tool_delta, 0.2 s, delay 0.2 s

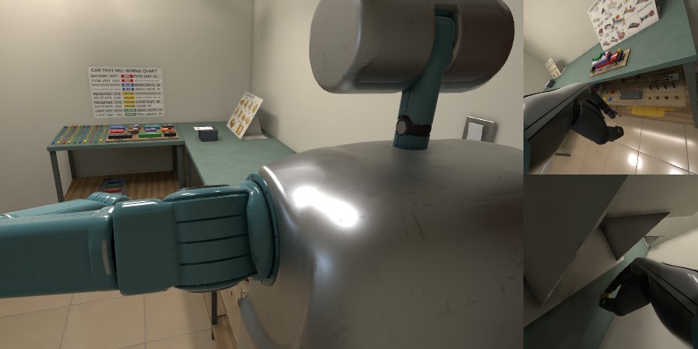R 486 558 1045, 17 97 18, -60 -5 80, 2, tips 15 35 124, 16 58 126, 7 44 69. L -210 493 668, 1 100 1, -44 1 -90, 11, tips 15 -29 124, 15 -64 125, 7 -44 74. Base. Camera 600, 1 35 94, 100 -4 0

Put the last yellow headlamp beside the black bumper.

R532428471487504506498t500508498i501492498m500500496 L500500500500500500499t500500500i500500500 B500500500
